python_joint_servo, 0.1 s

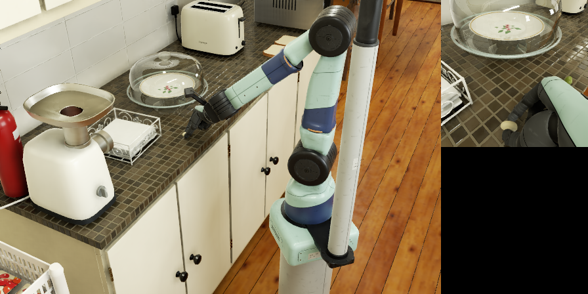R joints -50 -3 2 135 -78 25 149, 329 294 36, 18 53 -83, 95 -31 0, 4, tips 14 32 125, 16 58 126, 7 45 67, -10 41 59, -22 40 54. Camera -1044 551 894, 81 -21 -55, -27 -96 -3
arm.servo_j([-0.879, -0.058, 0.032, 2.350, -1.366, 0.440, 2.608])
arm.gripper.move(0.004)
arm.move_thumb(0.014, 0.032, 0.125)
arm.move_index(0.016, 0.058, 0.126)
arm.move_middle(0.007, 0.045, 0.067)
arm.move_ring(-0.010, 0.041, 0.059)
arm.move_little(-0.022, 0.040, 0.054)

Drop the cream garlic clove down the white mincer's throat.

arm.servo_j([-0.957, -0.154, 0.032, 2.254, -1.030, 0.555, 2.270])
arm.gripper.move(0.000)
arm.move_thumb(0.016, 0.038, 0.124)
arm.move_index(0.017, 0.052, 0.125)
arm.move_middle(0.007, 0.044, 0.068)
arm.move_ring(-0.010, 0.041, 0.060)
arm.move_little(-0.021, 0.040, 0.054)
